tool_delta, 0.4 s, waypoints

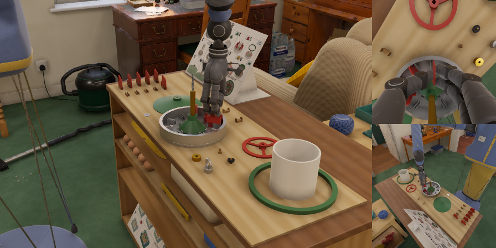R 93 592 1266, -3 100 -5, -48 -6 -88, 0, tips 0 -11 176, 15 10 178, -15 11 178. Base. Camera 706, 0 46 89, 100 1 0

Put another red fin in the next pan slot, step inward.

R500498515501499501500t500512495i500490497m500491496 B500500500
